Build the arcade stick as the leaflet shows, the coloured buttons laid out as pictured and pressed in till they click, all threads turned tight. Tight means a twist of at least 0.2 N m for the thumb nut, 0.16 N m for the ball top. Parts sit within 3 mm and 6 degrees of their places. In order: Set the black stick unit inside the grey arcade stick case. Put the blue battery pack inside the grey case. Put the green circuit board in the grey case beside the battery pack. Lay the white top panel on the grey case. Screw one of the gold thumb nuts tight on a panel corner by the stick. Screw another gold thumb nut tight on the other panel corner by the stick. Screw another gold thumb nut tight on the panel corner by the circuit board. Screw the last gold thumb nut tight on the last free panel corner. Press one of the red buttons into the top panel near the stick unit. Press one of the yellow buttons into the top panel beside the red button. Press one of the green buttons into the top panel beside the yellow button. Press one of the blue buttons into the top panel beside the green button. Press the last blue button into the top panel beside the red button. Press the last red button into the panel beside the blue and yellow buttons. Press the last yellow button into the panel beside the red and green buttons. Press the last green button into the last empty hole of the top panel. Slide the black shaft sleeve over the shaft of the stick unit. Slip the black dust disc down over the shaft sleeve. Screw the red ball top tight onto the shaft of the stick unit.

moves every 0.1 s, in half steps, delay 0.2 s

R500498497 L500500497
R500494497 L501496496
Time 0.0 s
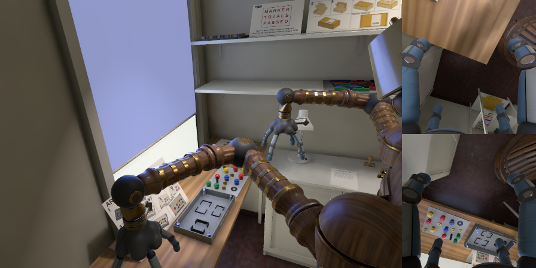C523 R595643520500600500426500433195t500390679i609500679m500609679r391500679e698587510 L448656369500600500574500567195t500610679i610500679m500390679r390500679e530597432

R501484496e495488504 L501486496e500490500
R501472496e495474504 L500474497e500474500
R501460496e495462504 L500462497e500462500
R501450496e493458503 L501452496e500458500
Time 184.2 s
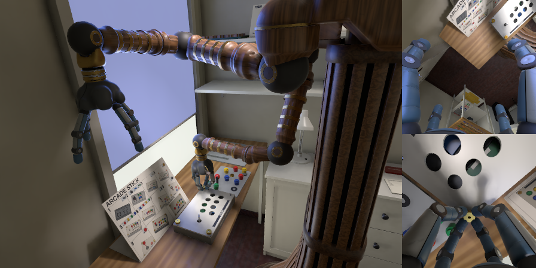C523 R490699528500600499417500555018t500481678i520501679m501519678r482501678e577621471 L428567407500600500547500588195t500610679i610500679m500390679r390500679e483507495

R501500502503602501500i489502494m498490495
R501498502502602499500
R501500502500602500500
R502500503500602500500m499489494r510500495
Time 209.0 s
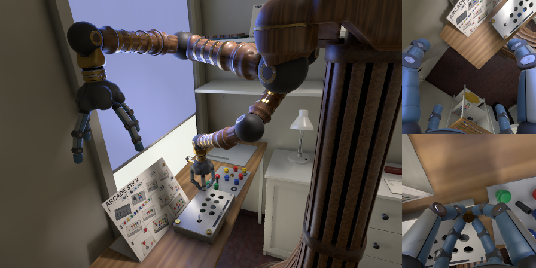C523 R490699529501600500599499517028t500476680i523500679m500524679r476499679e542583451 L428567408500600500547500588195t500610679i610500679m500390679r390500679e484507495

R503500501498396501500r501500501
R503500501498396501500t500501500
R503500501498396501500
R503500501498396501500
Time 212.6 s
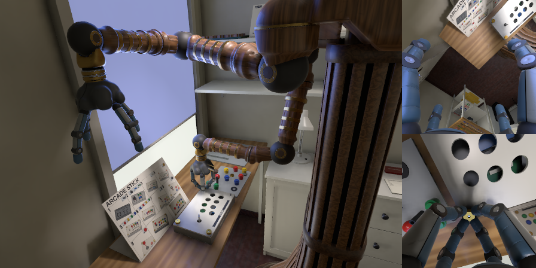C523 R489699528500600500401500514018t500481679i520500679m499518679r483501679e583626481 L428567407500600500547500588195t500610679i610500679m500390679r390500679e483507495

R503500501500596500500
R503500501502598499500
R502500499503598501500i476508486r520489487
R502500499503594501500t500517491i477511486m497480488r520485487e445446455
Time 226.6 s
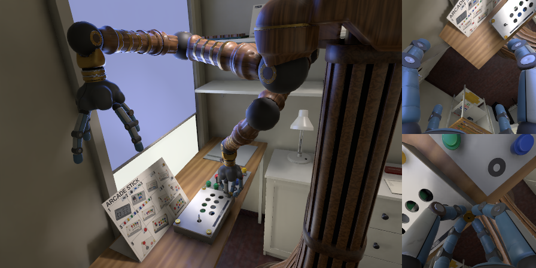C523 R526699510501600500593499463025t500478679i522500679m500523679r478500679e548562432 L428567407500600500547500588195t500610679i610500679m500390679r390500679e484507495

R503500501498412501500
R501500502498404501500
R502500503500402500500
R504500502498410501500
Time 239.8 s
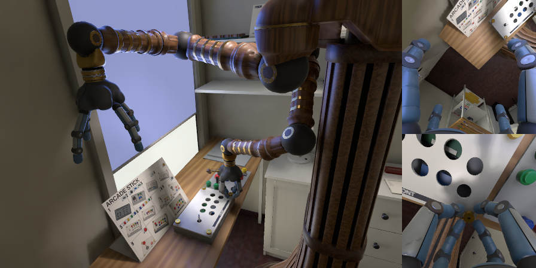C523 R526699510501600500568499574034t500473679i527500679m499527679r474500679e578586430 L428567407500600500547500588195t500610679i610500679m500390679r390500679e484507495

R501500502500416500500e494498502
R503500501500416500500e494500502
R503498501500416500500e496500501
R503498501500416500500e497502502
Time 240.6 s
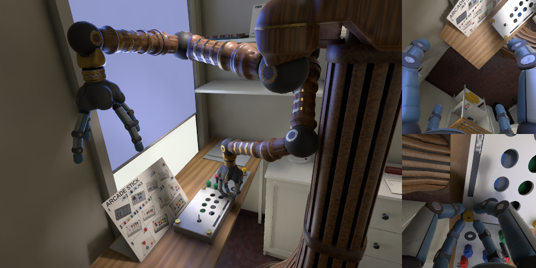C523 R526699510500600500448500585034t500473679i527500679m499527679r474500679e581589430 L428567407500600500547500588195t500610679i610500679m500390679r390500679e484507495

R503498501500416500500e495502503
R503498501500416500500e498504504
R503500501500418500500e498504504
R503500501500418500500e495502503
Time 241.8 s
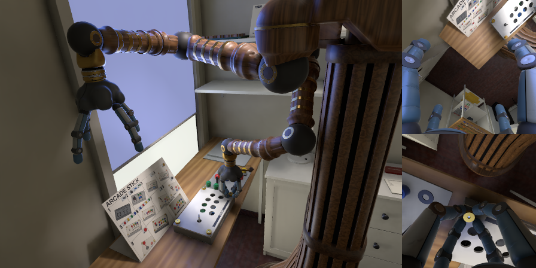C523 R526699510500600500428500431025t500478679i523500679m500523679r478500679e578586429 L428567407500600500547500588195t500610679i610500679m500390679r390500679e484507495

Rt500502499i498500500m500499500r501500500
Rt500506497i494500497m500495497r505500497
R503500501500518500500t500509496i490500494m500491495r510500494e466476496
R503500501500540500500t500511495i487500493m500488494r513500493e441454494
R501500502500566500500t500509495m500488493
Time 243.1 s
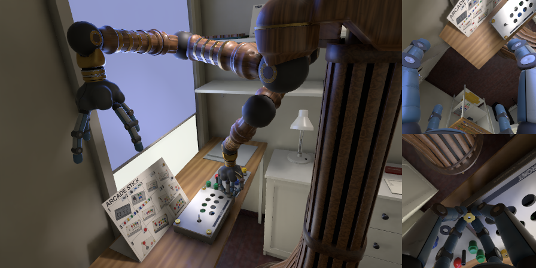C523 R526699510500600500410500543019t500481679i520500679m500520678r481500678e542558435 L428567407500600500547500588195t500610679i610500679m500390679r390500679e484507495

R501498502500594500500e493498504
R498498501500594500500e497500502
R494500499501596502500i485501493m497490495r505499498e497498502
R489502498499598503500t500513494m499491495r504499498e495498503
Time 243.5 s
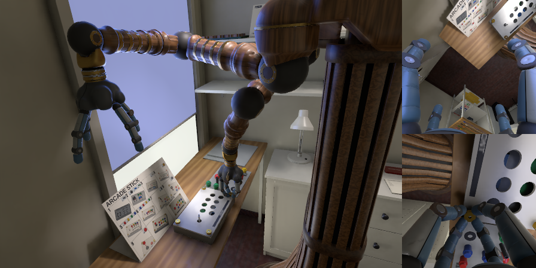C523 R527699510501600500460500592022t500478680i523499679m502520679r484500677e537554438 L428567408500600500547500588195t500610679i610500679m500390679r390500679e484507495

R494500502500596500500t500508496i485502493m504491495r508500496e496502505
R495500503500594500500i487500493m507491494r510500494e497500502
R498500504501594502500m507491495r509501495e498504504
R499500506501594502500t499508496i487499494m508491495e498504504
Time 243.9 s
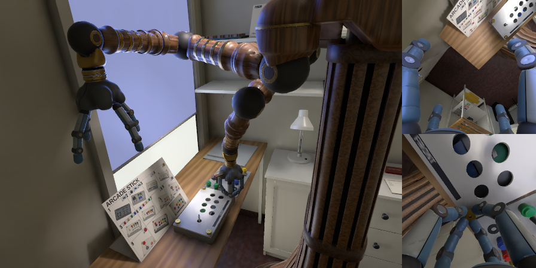C523 R527699509501600500530500595016t500482679i522499679m495518677r484500677e537554438 L428567407500600500547500588195t500610679i610500679m500390679r390500679e483507495

R497500507501594502500e498504504
R497500507501594502500t499507497i487500494r511500494e499506503
R498500508501594502500e499506503
R501500509503594501500e498504504
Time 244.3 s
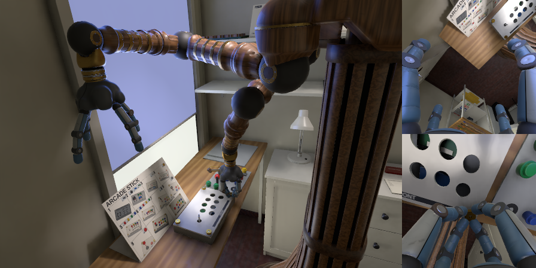C523 R527699509501600499585500553016t500482679i522498680m497518677r484502677e537554438 L428567407500600500547500588195t500610679i610500679m500390679r390500679e484507495

R501500509502594499500t499506497m507491495e498504504
R503500508500592500500t498506497e498504504
R504500509501590502500t499505498i491500496m504493497r508499496e499504503
R506500508502576499500t500501499i497500499m501498499r502499499e499506503
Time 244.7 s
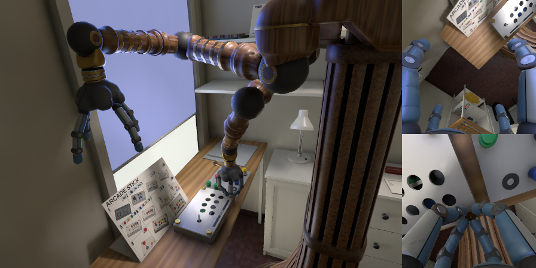C523 R526699509500600499599500485017t500482679i523498680m497519677r485502676e537554438 L427567407500600500547500588195t500610679i610500679m500390679r390500679e484507495

R507500507502552499500t500499500i501500500m499500500r499500500e509512496
R507500507502506499500t500499500m500501500r499500500e546542476
R506502505500460500500t500498500i502501500m500502500r499499500e573562465
R508500504501424502500t500498499i503501499m501502499r499499499e581568469
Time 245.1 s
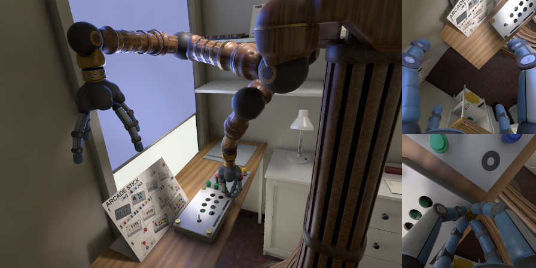C523 R526699509500600499577500436019t500481679i523498680m497520678r483503677e538554437 L427567408500600500547500588195t500610679i610500679m500390679r390500679e484507495

R505500504501406502500t500492500i506501500m502506500r494499500e587572475
R504500502500406500500t500494500i503501500m503507500r492499500e575564485
R504500502500410500500i501501500m503504501r491499501
R501500502498408501500r496499502
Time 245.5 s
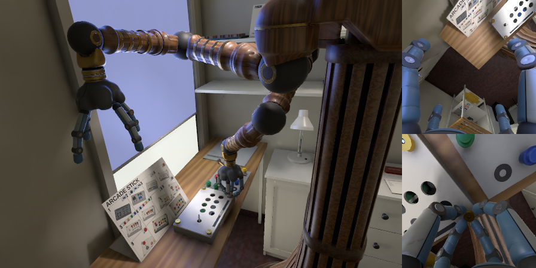C523 R526699510500600500598500478026t500477679i526498679m497523678r479501677e555568430 L428567407500600500547500588195t500610679i610500679m500390679r390500679e484507495

R501502502498404501500r500499501
R503500501498406501500
R504500502498412501500
R504500502500414500500e528530510
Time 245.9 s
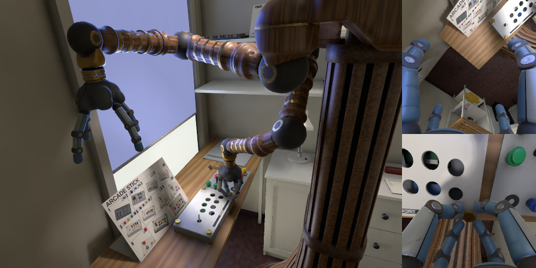C523 R526699510501600500588499547034t500473679i527499679m500527679r472500679e572581429 L427567408500600500547500588195t500610679i610500679m500390679r390500679e484507495

R501500502498416501500e497504502
R500500500498416501500e491498501
R501500502500416500500e498502501
R503498501500416500500e499502503
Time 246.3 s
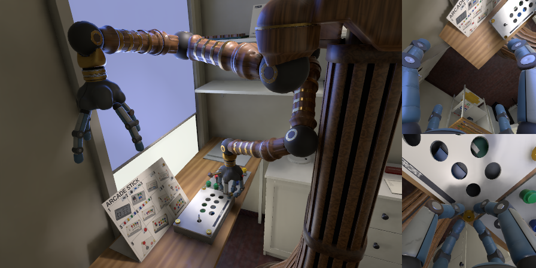C523 R526699510500600500540500592034t500474679i527500679m500527679r473500679e580589430 L428566408500600500547500588195t500610679i610500679m500390679r390500679e484507495

R504498499500416500500i500501500e498502504
R503500501500416500500e494500502
R504500502500416500500e492500503
R503498501498416501500e495502503
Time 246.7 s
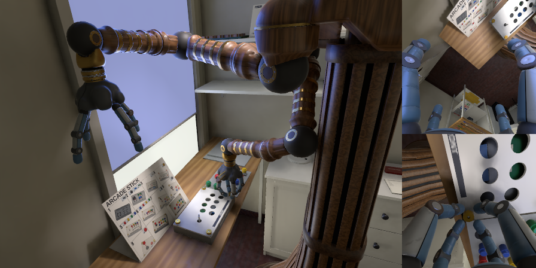C523 R526699510500600500476500597034t500474679i527500679m500527679r473500679e581589430 L427567407500600500547500588195t500610679i610500679m500390679r390500679e484507495

R503500501500416500500i500499500e498504504
R503500501500416500500e498504504
R503498501500416500500e497502502
R503500501500416500500e494500502
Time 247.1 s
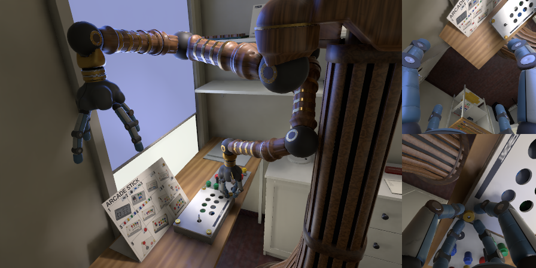C523 R526699510500600500422500563034t500474679i527500679m500527679r473500679e581589430 L428567407500600500547500588195t500610679i610500679m500390679r390500679e484507495

R503500501500418500500e492500503
R501498502500420500500e497502502
R501498502500420500500e499504503
R503500501500418500500e488494501
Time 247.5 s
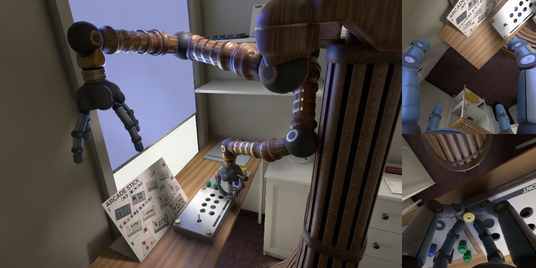C523 R526699510500600500400500504034t500474679i527500679m500527679r473500679e581589430 L428567407500600500547500588195t500610679i610500679m500390679r390500679e484507495

R503500501500422500500t500505500i495500500m500496500r504500500e476484497
R503500501500434500500e473482496
R503498501500452500500t500506500i495500500m500496500r505500500e479486497
R504498502500476500500t500506500i495500500m500495500r505500500
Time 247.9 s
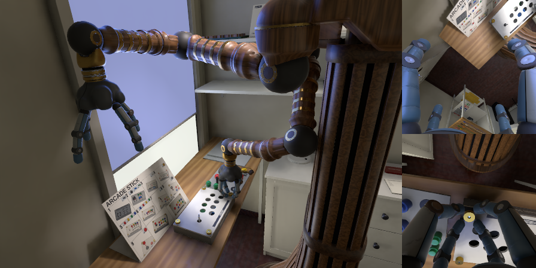C523 R526699510500600500416500446032t500474679i526500679m500526679r474500679e580588430 L428567408500600500547500588195t500610679i610500679m500390679r390500679e484507495

Rt500501500i494500500r505500500
R503500501i499500499m500495500r505500500
Rt500504498i496500497m500497498r503500498
R503500501501510502500t500508497i492500496m500493496r507500496e474482498
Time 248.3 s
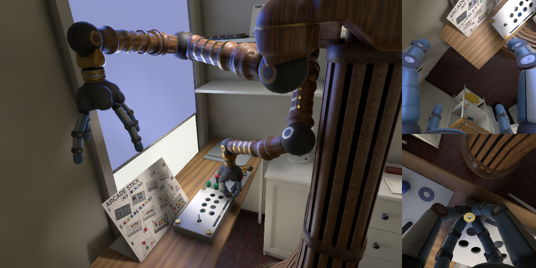C523 R526699510500600500430500429022t500480680i521500680m500522679r479500679e578586430 L428567407500600500547500588195t500610679i610500679m500390679r390500679e484507495

R503500501500530500500t500510495i488500494m500491494r510500494e448460494
R502500499500554500500t500507497i490500496m500492496r508499496
R502500499500580500500t500507497i490500495m500491496r508499496e418438500
R502498499500596500500t500508496i489502494m499490495r508499495
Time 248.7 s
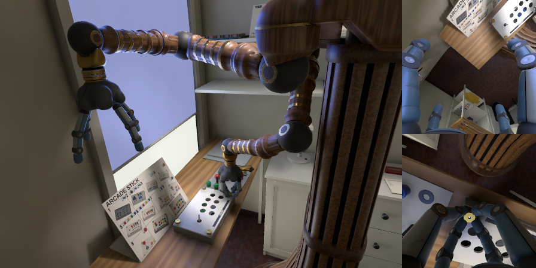C523 R526699510500600500423500436020t500481679i520500679m500521679r481501679e573582429 L428567408500600500547500588195t500610679i610500679m500390679r390500679e484507495

R500498500500602500500i488503494m498489495r510498495
R501498502500604500500m498489494r511498494e401424529
R501498502500604500500t500508496r510498495
R501498502500602500500
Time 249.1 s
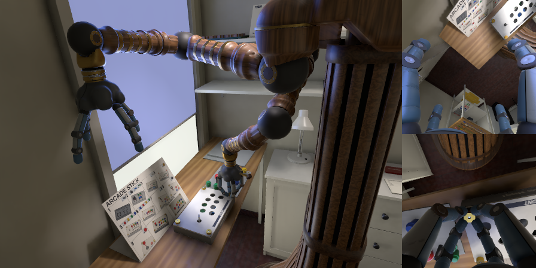C523 R527699510500600500400500498018t500482679i520499679m501520678r481501678e555568430 L428567407500600500547500588195t500610679i610500679m500390679r390500679e484507495

R501498502502598499500i488503494e439454534
R499498503502594499500e472482519
R501498502500592500500e492496506
R501498502501594502500e498500501
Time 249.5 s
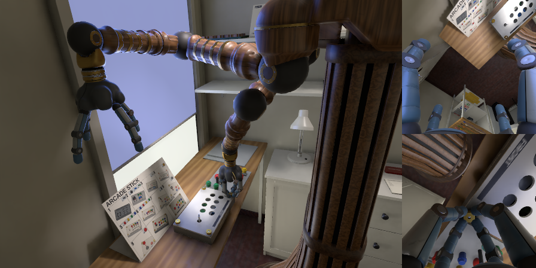C523 R526700510500600500427500568018t500482679i520499679m501520678r481500678e538555438 L427567408500600500547500588195t500610679i610500679m500390679r390500679e484507495

R497498502501594502500t500511494i486504493m497490495r506498496e498500501
R490500500499596503500t501512493i483508492r501498499e495502506
R494502502498598501500t500509495i485503493m503491495r506501496e491500508
R496502505500596500500t500508496i487500494m507491496r509502496e495502506
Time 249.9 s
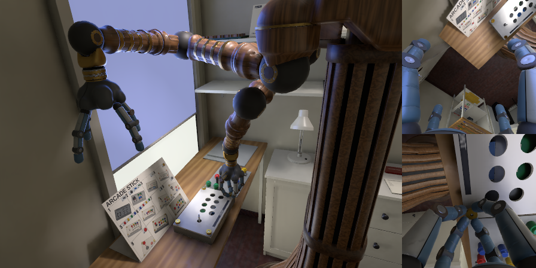C523 R528699510500600500486500599016t500482679i523496680m497518677r486499675e538554437 L428566408500600500547500588195t500610679i610500679m500390679r390500679e484507495

R499502506501594502500m509491496r508503497e498504504
R499500506501594502500e499506503
R497502507501594502500e499506503
R498502508501594502500t499508496r508499496e498504504
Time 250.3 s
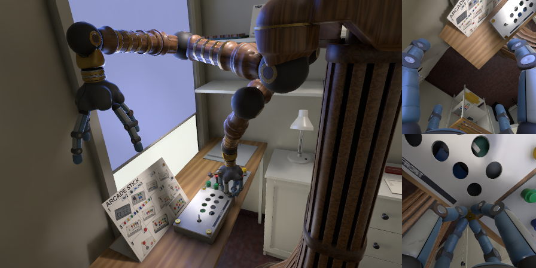C523 R527699509501600500555500583016t500482679i521497679m495518677r484500676e537554438 L427567407500600500547500588195t500610679i610500679m500390679r390500679e484507495

R498502508501594502500e498504504
R501502509503592501500e499506503
R501502509503592501500t499507497m506490495e501506502
R504502509502594499500t499507497e501508502
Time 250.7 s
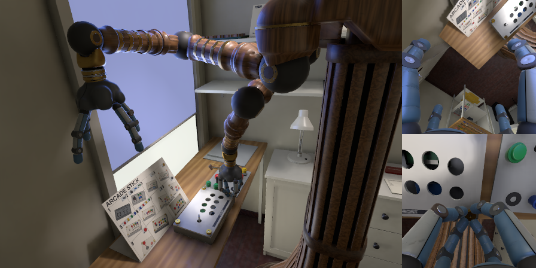C523 R526699509500600499596500527016t500483679i522496680m497519678r485501676e536553438 L428567407500600500547500588195t500610679i610500679m500390679r390500679e484507495

R504502509500594500500t499506497i489503495m504491495e499508503
R506502508501582502500t499503498i495501498m502496498r503500498e499506503
R507502507503564501500t500500499i500500499m500501500r499500500e503506501
R507502507502528499500t500499500i501500500e529528485
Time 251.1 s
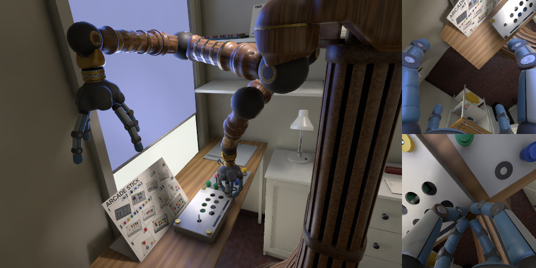C523 R526699509500600499591499458016t500483679i522496680m497519678r485501676e536554438 L428567407500600500547500588195t500610679i610500679m500390679r390500679e484507495

R508502504502488499500t500498500i502500500m501502500r499500500e556548472
R508502504502448499500t500498500i503500500m501502500r499499500e572560468
R507502503500414500500t500496500i504500500m501503500r497500500e585574471
R505500504500404500500t500493500i504502500m503507500r492500501
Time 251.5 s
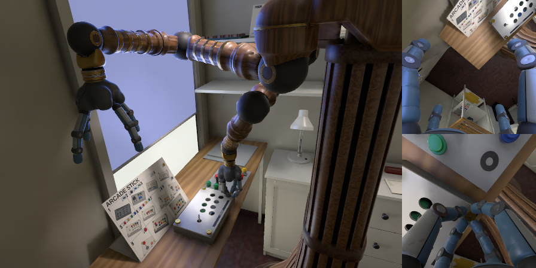C523 R526699509500600500579500439021t500481679i523496680m496521678r482501676e543558435 L427567408500600500547500588195t500610679i610500679m500390679r390500679e484507495

R504500502501408502500i502503500m503505501r491500502e564554488
R503500501498410501500m502502501r491499502
R503500501498404501500i500502499m501500501r497499501e579568499
R503500501498402501500r501500500
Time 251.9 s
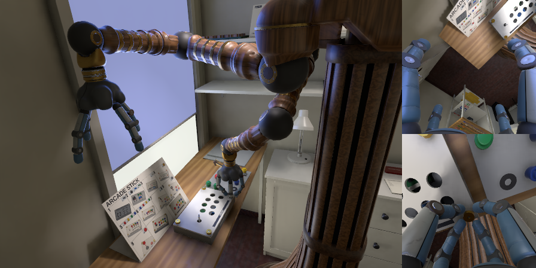C523 R526699510501600500600499500033t500474679i527498680m499527678r475501678e559572429 L428566408500600500547500588195t500610679i610500679m500390679r390500679e484507495

R503500501498408501500i500501500e584572513
R504500502498414501500r502500500e562556516
R504500502498416501500e526526509
R501500502498416501500e501508504
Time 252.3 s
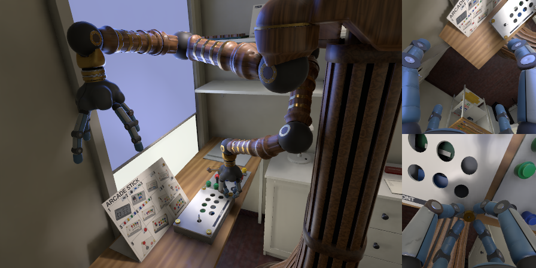C523 R526699510501600500575499566034t500473679i527499679m500527679r472500679e578586429 L428567407500600500547500588195t500610679i610500679m500390679r390500679e484507495

R499500503500418500500e486494500
R501498502500418500500e487492499
R503498501500416500500e496500501
R504500499500416500500e501506502
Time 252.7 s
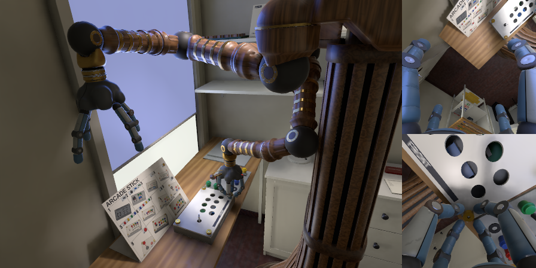C523 R526699510500600500520500598034t500473679i526500679m500527679r473500679e581589430 L428567408500600500547500588195t500610679i610500679m500390679r390500679e484507495

R504500499498418501500e498504504
R503498501498418501500e495500503
R501500502500416500500e495502503
R501500502500416500500e499504503
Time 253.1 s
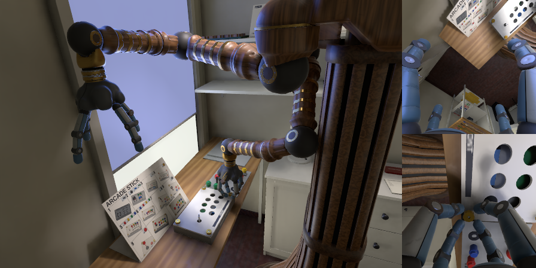C523 R526699510500600500458500591034t500473679i527500679m500527679r473500679e581589430 L428567407500600500547500588195t500610679i610500679m500390679r390500679e484507495

R503500501500416500500e490496500
R503500501500418500500e487494499
R503498501500418500500e494498502
R503498501500416500500e497502502
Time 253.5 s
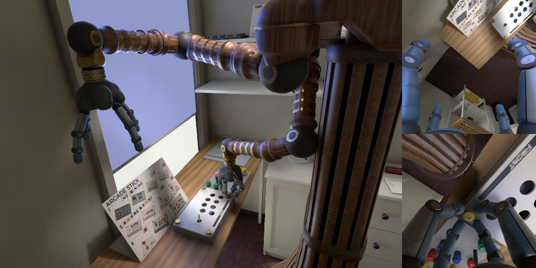C523 R526699510500600500412500547034t500473679i526500679m500527679r473500679e581589430 L428567407500600500547500588195t500610679i610500679m500390679r390500679e484507495

R503500501500416500500e497502502
R503500501500418500500e497502502
R503498501500418500500e499504503
R503500501500422500500t500504500i496500500m500496500r503500500e491496501
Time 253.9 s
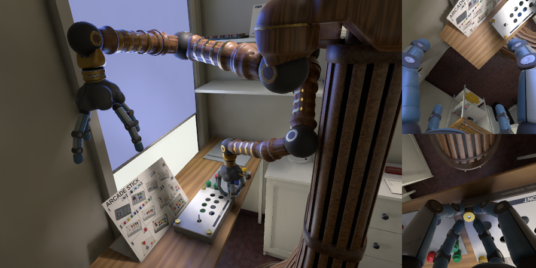C523 R526699510500600500401500485034t500473679i526500679m500527679r473500679e581589430 L428567407500600500547500588195t500610679i610500679m500390679r390500679e484507495

R503500501500440500500t500505500i494500500m500495500r505500500e476484497
R503500501500460500500t500505500m500494500e469478494
R503500501500480500500t500505500i494500500m500494500r505500500
Rt500505500i497500500m501495500r505500500
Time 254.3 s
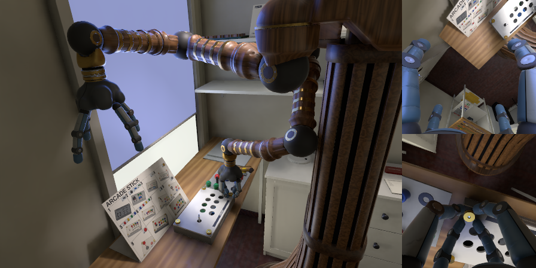C523 R526699510500600500424500435028t500476679i524500679m500524679r475500679e579588430 L428566407500600500547500588195t500610679i610500679m500390679r390500679e484507495

Rt500500499i499500499m501499500r505500500
Rt500503498i495500497m501496498r502500498
R504502502501508502500t500507497i489500495m500490495r507500496e479486497
R504502502500528500500t500512495i481500491m500483491r514500492e451462495
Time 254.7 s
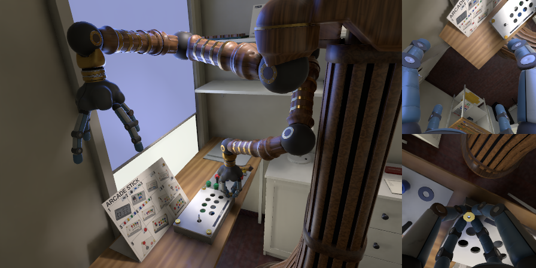C523 R526699510500600500430500428022t500479680i522500680m500521680r480500680e578586429 L428567407500600500547500588195t500610679i610500679m500390679r390500679e484507495

R501502502500554500500t500516491i474500485m500476485r522499487
R501502502502576499500m501475485
R501502502503592501500t500514492i475505486m502476486e412432506
R499500503503598501500i475510486r522500487
